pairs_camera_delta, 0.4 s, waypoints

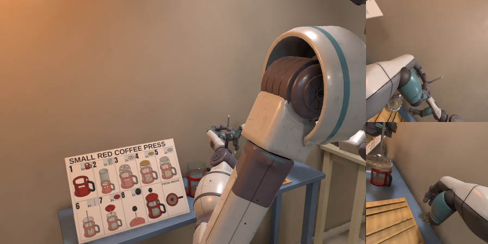R 297 130 1526, -29 93 23, -91 -35 24, 31, tips 21 33 153, 34 83 155, 9 84 154. L 197 27 1310, 63 -38 68, 77 16 -62, 0, tips 24 -50 133, 27 -69 135, 9 -56 79. Base. Camera 699, -3 -96 -29

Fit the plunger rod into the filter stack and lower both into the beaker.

R: position x=-1 y=+3 z=+2 rotation rx=-0.2 ry=+0.1 rz=-0.1 grip=+1 thumb thumb_x=+0 thumb_y=+0 thumb_z=+0 index index_x=+0 index_y=-1 index_z=+0 middle middle_x=+0 middle_y=+0 middle_z=+0 | L: position x=-117 y=+13 z=-31 rotation rx=-0.9 ry=-28.2 rz=-8.8 thumb thumb_x=+1 thumb_y=-8 thumb_z=-5 index index_x=+2 index_y=+8 index_z=-5 middle middle_x=+0 middle_y=+0 middle_z=+0 | base forward=+0 left=+0 turn_left=+0.0
